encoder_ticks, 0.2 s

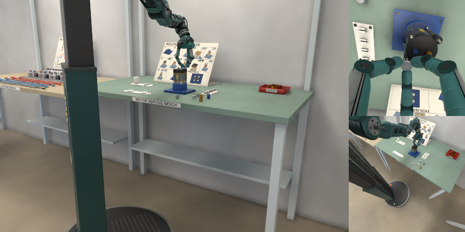R joints -45 53 34 -35 -107 -63, 490 322 1002, 0 0 -100, -24 97 0, 16, tips 0 -17 150, 15 8 151, -13 8 151. Torso joints 826. Base. Camera -227 -1204 1166, 38 89 -26, 92 -39 0
1537,2652,2432,1648,835,1330,16,0,-17,150,15,8,151,-13,8,151,826,0,0,2048

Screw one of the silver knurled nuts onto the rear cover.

1528,2591,2563,1606,856,1180,3,0,-18,150,16,8,151,-13,7,152,826,0,0,2048
